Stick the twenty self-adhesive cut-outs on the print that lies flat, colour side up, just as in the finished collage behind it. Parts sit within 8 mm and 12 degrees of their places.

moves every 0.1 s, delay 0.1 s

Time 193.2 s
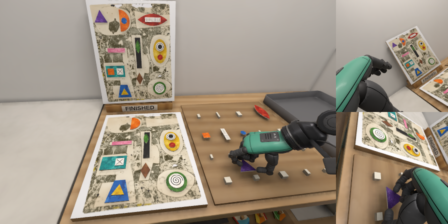C536 R557597317500600501408500539021t517521606i517571608m506543568r490541561l479540555e627542239 L400531282538574556485564425096t515512623i521394624m504394625r487393622l472396602e390553167 E491526

R449500524
R449500524e479486553
R449500524e474485551
R450499525e470487548
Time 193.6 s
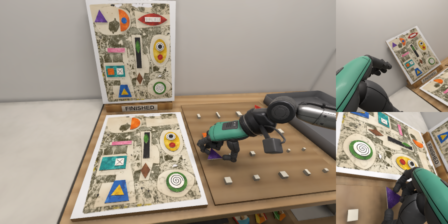C536 R535597327500600500408500540021t517521606i517571608m506543568r490541561l479540555e621537261 L400531282538574556485564425096t515512623i521394624m504394625r487393622l472396602e390553167 E491526

R450500524e465490546
R449500524
R449500525
R450500525
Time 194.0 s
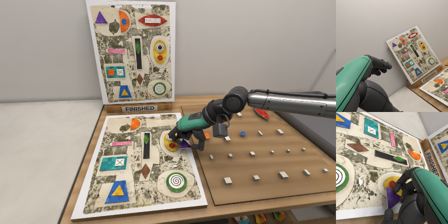C536 R517597337500600500408500540021t517521606i517571608m506543568r490541561l479540555e606533281 L400532282538574556485564425096t515512623i521394624m504394625r487393622l472396602e390553167 E491526

R450499525e455495531
R449500525
R449499525
R450500525
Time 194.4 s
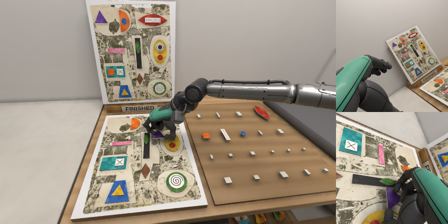C536 R492597348500600499408500540021t517521606i517571608m506543568r490541561l479540555e587532295 L400531282538574556485564425096t515512623i521394624m504394625r487393622l472396602e390553167 E491526

R450500525
R450500525501501500500e444507512
R450499525e441508507
R450500525e436512502
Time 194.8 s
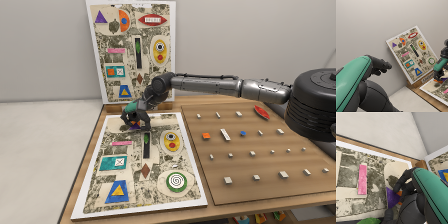C536 R471597358500600499408500540021t517521606i517571608m506543568r490541561l479540555e564535302 L400531282538574556485564425096t515512623i521394624m504394625r487393622l472396602e390553167 E491526

R454503523e436516495
R460507520e436520489
R473511514e449520487
R485515508
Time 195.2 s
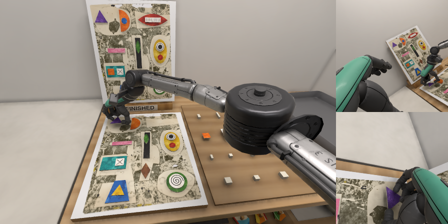C536 R454598366500600499409500540021t517521606i517571608m506543568r490541561l479540555e537541301 L400531282538574556485564425096t515512623i521394624m504394625r487393622l472396602e390553167 E491526

R495510505
R499504502
R501500502501500501500
R501500501
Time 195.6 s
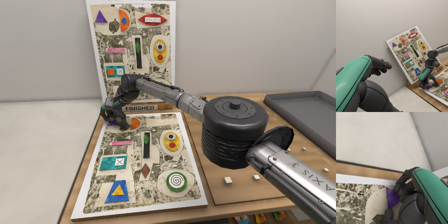C536 R450603369500600500409500541021t517521606i517571608m506543568r490541561l479540555e527546298 L400531282538574556485564425096t515512623i521394624m504394625r487393622l472396602e390553167 E491526

hold
hold
R501501500500498500500
R501503499500497500500
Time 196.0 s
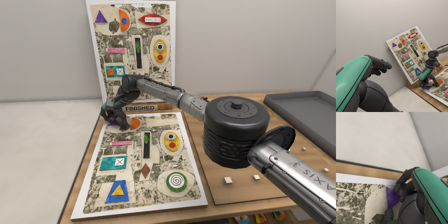C536 R450603369499600500409499540021t517521606i517571608m506543568r490541561l479540555e528546298 L400531282538574556485564425096t515512623i521394624m504394625r487393622l472396602e390553167 E491526

R501502499500497500500
hold
hold
Rt499501500
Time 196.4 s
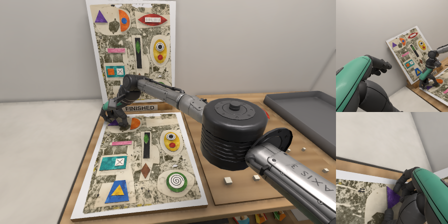C536 R451603369499600500407499537021t516521606i517571608m506543568r490541561l479540555e527547298 L400531282538574556485564425096t515512623i521394624m504394625r487393622l472396602e390553167 E491526

Ri500499500
Rt500499500i500501500
Rt500498500
Rt500497500i500502500
Rt500497500i500503500
Rt499496501i499507500m500500501r500500501l500500501
Rt500498500i499507500m500500503r500500502l500500502
Rt500498500i499506500m500500504
